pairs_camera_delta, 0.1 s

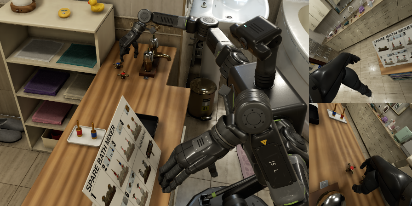R -129 -228 1749, -2 77 64, -85 32 -42, 39, tips 15 10 125, 15 84 126, 7 43 74, -10 40 66, -22 40 59. L 78 164 783, -2 77 64, 99 -9 14, 96, tips 15 12 123, 21 -106 124, 4 -106 125, -13 -107 122, -28 -104 102. Base. Camera 1838, 2 -77 -64

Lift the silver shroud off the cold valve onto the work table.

R: position x=+32 y=-40 z=+16 rotation rx=-0.2 ry=+5.4 rz=+4.4 thumb thumb_x=+0 thumb_y=+1 thumb_z=+0 index index_x=+0 index_y=+0 index_z=+0 middle middle_x=+0 middle_y=+0 middle_z=+0 ring ring_x=+0 ring_y=+0 ring_z=+0 little little_x=+0 little_y=+0 little_z=+0 | L: position x=+1 y=-1 z=+0 rotation rx=+0.0 ry=-0.1 rz=+0.0 | base forward=+0 left=+0 turn_left=+0.0
